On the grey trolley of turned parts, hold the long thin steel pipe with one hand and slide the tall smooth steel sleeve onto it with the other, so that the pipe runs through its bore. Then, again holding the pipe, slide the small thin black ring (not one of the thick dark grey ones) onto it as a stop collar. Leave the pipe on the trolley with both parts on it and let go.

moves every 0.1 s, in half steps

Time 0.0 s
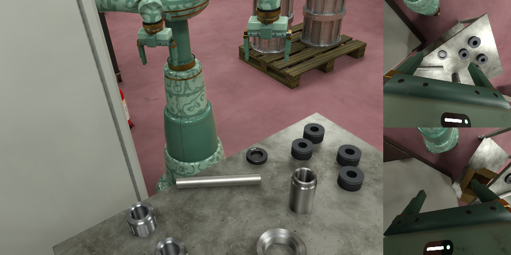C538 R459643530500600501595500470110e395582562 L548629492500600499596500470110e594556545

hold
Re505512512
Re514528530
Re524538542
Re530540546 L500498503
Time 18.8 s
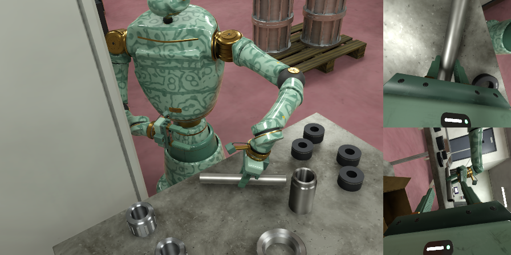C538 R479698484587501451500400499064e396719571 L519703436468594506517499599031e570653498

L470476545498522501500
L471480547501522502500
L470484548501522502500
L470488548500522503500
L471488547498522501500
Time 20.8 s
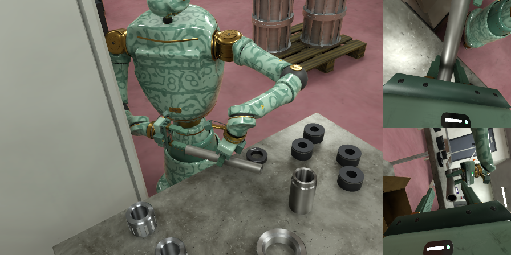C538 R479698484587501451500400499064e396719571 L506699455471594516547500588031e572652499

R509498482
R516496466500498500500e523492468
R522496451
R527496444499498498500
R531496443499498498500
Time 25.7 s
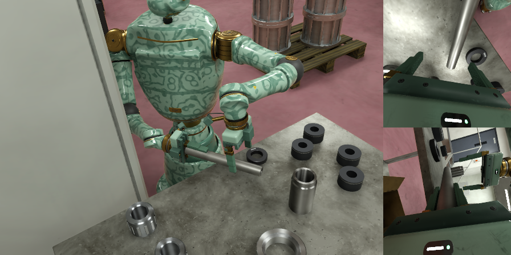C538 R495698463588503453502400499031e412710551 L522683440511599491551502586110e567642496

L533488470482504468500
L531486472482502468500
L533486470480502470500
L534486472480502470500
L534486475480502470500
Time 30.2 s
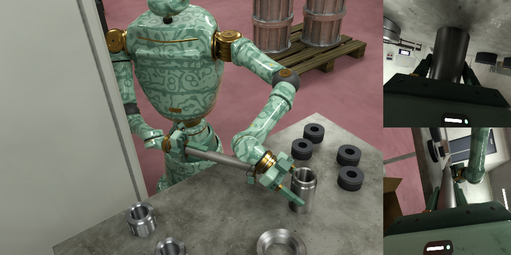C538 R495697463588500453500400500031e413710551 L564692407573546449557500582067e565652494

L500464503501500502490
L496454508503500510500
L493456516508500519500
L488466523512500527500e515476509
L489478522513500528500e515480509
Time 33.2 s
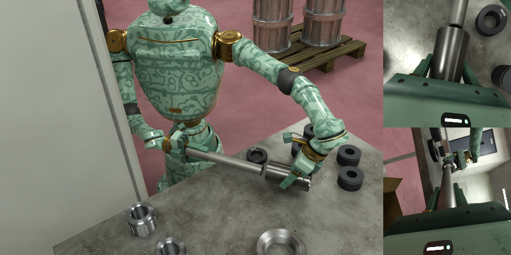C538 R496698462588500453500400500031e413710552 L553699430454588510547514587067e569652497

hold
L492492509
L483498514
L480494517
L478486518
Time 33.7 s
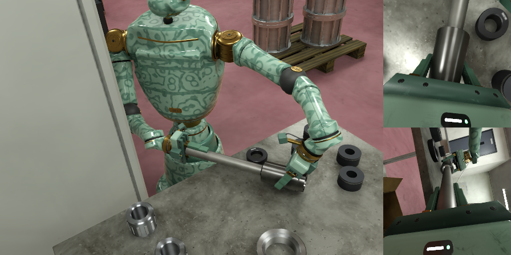C538 R496697462588500453500400500031e413710552 L549701431454588510547514587067e572653499

L475484520
L469486523
L457484530
L442482537
L433484542
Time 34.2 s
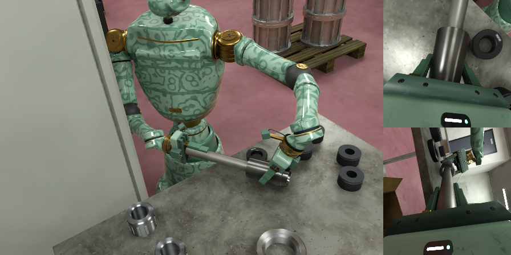C538 R496697463588500453500400500031e413710552 L538701438455589510547514587067e578654504

L430484544
L429484546
L430484544
L429484543
L432484540
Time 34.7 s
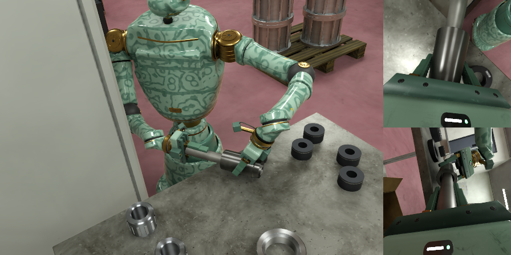C538 R496697463588500453500400500031e413710552 L520701448455589510547515587067e580654507

L443486534
L456488528
L468492521
L477494516
L489492512
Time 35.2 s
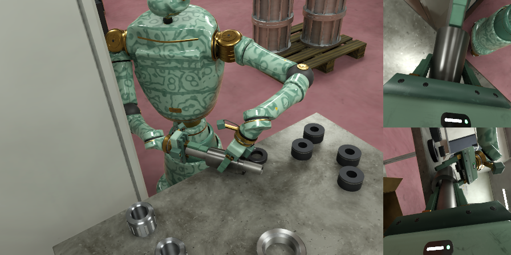C538 R495697463588500453500400500031e413710552 L508702454454588510547515587067e579655506

hold
hold
hold
L498496504500500500529
hold
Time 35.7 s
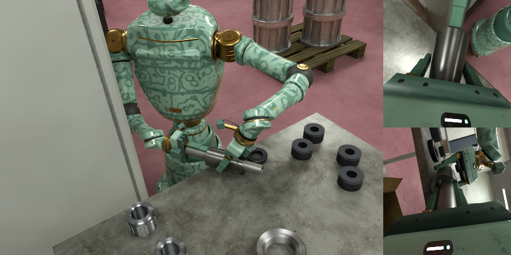C538 R495697463588500453500400500031e413710552 L507702454454588510547515587090e579655506

L501498504
hold
hold
hold
L501496504
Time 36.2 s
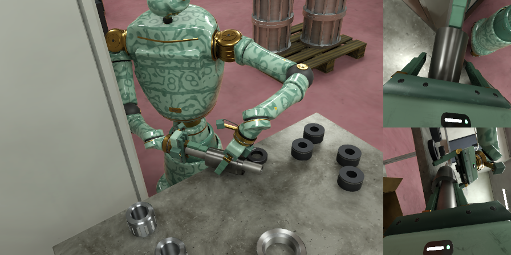C538 R495697463588500453500400500031e413710552 L508702454454588510547515587096e579655506

L504480502
L510460500
L518438500497502500500
L523424502493506498500
L524438507486514496500
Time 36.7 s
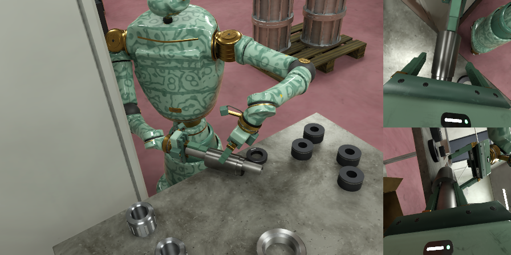C538 R495698463588500453500400500031e413710552 L512688454455589508550518585096e581651507

L525462511478522492500
L524478514474524493500
L521486513474526493500
L520488515475526492500
L519488513475524492500
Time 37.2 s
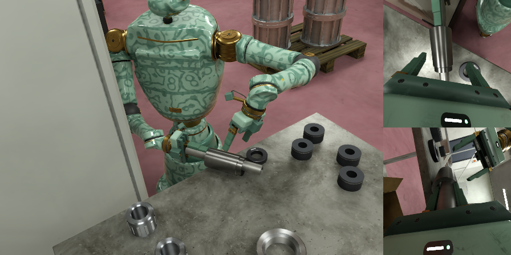C538 R495698463588500453500400500031e413710552 L518683457462593496569531565096e586649512

L519488513474524493500
L520488515474526493500
L520490515475526492500
L519492513475524492500
L519492513475524492500
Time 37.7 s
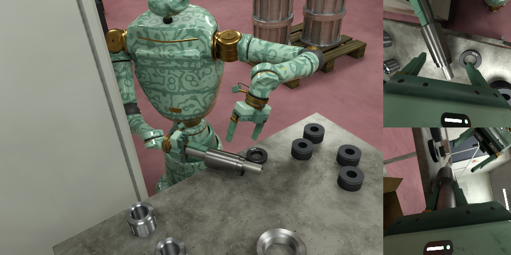C538 R495698463588500453500400500031e413710552 L524681460467592481584538538096e591648520

L519494513474524493500
L519496513474524493500
L519496513475524492500
L519498513475524492500
L519500513474526493500
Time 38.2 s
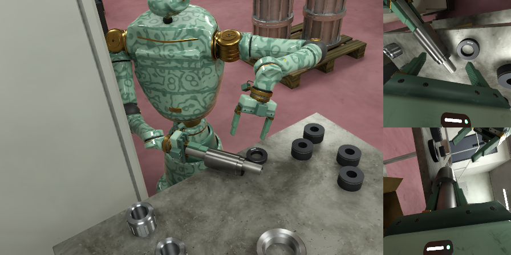C538 R495698463588500453500400500031e413710552 L529681462467588467593537507096e597645531

L519502513474526493500
L519504513475524492500
L517506512475524492500
L517506512475524495500
L517508514475524495500
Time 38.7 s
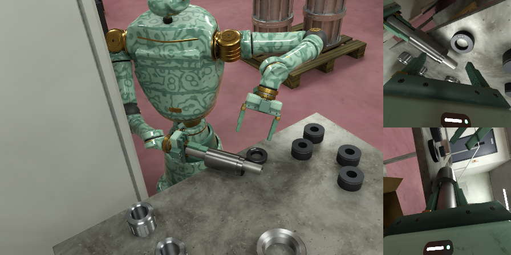C538 R495698463588500453500400500031e413710552 L534683465464581454593529477096e601642544

L517510514474526493500e510494554
L517510514474526493500e507500549
L519510513474524493500
L519508513475524492500
L516510513475524492500
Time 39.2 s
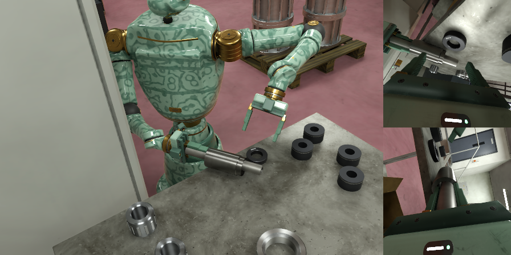C538 R495698463588500453500400500031e413710552 L539687468458572445586513450096e603641558

L515510511476522493500
L515506511478520495500
L510504510483516496500
L506502508489510496500
L502500506493506498500
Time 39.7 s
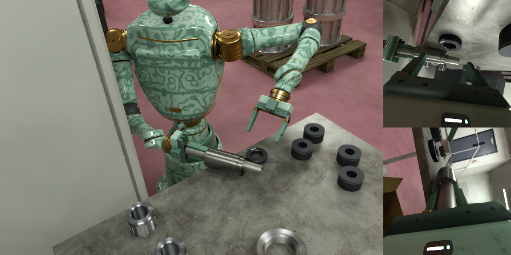C538 R495698463588500453500400500031e413710552 L542689470452565441578500437096e603641566

hold
hold
hold
L495510497
L488522489
L482534478
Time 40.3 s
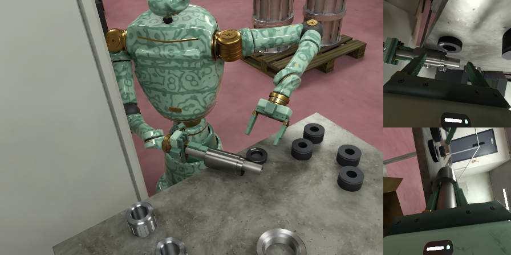C538 R495698463588500453500400500031e413710552 L541691468452565441577500437096e603642563

L481542474
L482540478
L484532484
L488526489
L491520492
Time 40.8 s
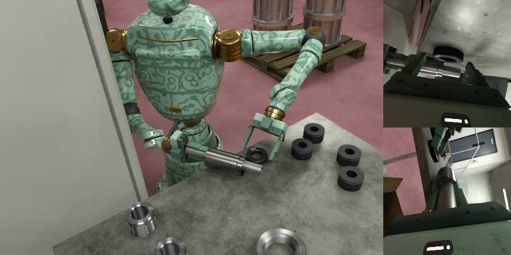C538 R495698463588500453500400500031e413710552 L537702462452565441577500437096e603644552

L495510497
hold
hold
L498500501
L496502498
hold
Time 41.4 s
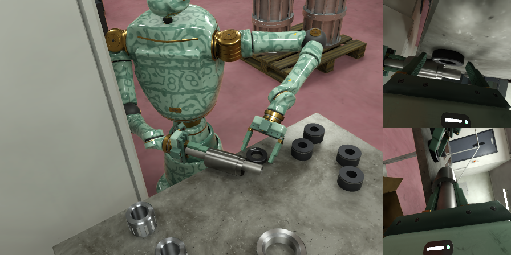C538 R495698463588500453500400500031e413710552 L536704461452565441577500437096e602645550

hold
hold
L500498503500500500460
L500498503500500500460
L500498503500500500460
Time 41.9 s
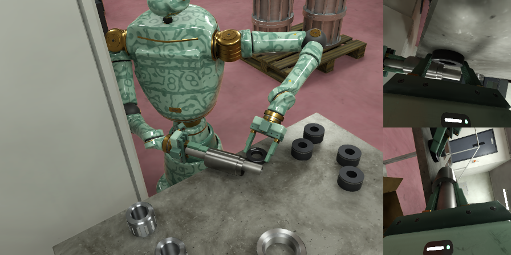C538 R495698463588500453500400500031e413710552 L536704461452565441577500437071e602645550

L500498503500500500490
L500498503500500500490
L500498503500500500490
L500488503
L500470503
L501444502501498502500e501498514
L503422500506494501500e501500514
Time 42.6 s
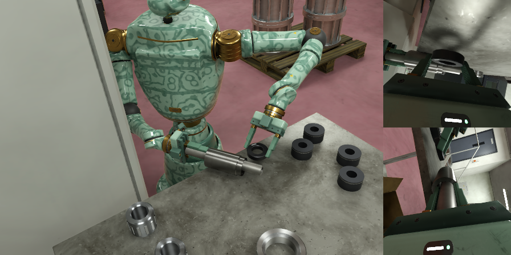C538 R495698463588500453500400500031e413710552 L536696461453566442578501438071e603644551

L507426496513490503500
L512454493522484508500
L517478489526480510500
L518488488526478510500
L517488489528478508500
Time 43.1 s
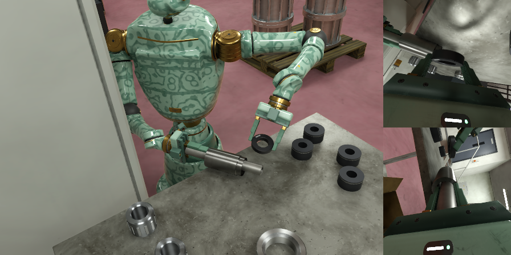C538 R495698463588500453500400500031e413710552 L541688458457575450587520454071e602644549

L518486490528480508500
L518488490528480508500
L518488490528478508500
L517488489528478508500
L515490490528478508500
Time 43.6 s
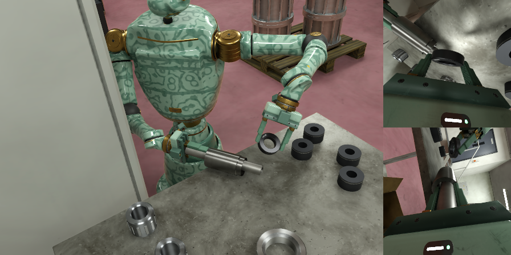C538 R495698463588500453500400500031e413710552 L545686454459583463591536480071e600644541

L514492489528478508500
L512492490528480508500
L510492490528480508500
L508492488528478508500
L507496486528478508500
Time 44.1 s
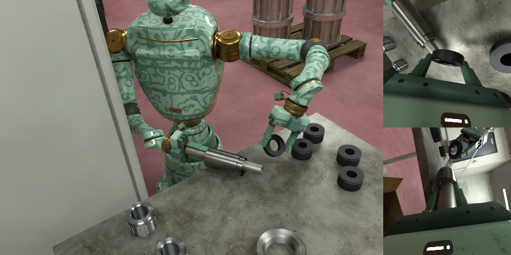C538 R495698463588500453500400500031e413710552 L548685450457588479588546510071e597646531

L504496486528480508500
L503498485528480508500
L501500486528478508500
L500502487528478508500
L499502486528480508500
